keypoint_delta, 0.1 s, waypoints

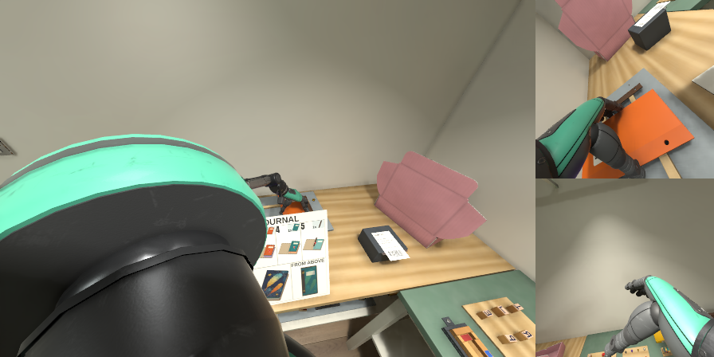R 546 -27 -248, 34 60 72, 94 -24 -24, 96, tips 15 -12 123, 21 106 124, 4 106 125, -13 107 122, -28 104 102. L 122 658 584, 1 100 1, -99 1 -16, 96, tips 15 15 122, 21 -107 124, 4 -106 125, -13 -106 121, -28 -100 104. Base. Head 58 38. Camera 693, 0 62 79, 100 0 0

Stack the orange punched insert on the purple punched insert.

R499499499500501500500501499 L461476491505499498496500497t500489503i500506502m500502500r500503500l500499500 B500500499 E499500
